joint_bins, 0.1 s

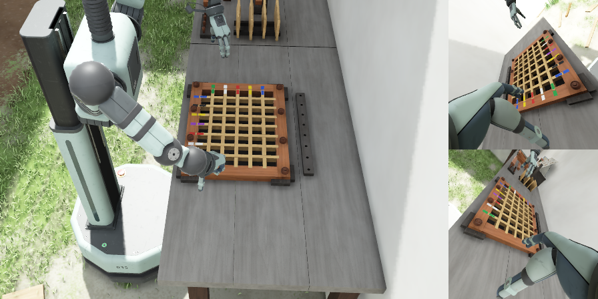R joints 169 33 -30 123 -19 -35 -89, 377 -315 150, 0 0 -100, 48 88 0, 81, tips 12 -11 103, 20 87 105, 5 90 105, -8 34 56. L joints 163 19 -32 129 -35 -27 -82, 374 270 152, 0 0 -100, -49 87 0, 81, tips 12 10 103, 20 -89 104, 6 -89 105, -9 -34 55. Torso joints 636. Base. Camera 439 -1087 1160, -2 65 -76, 100 4 1

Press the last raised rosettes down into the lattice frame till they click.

done
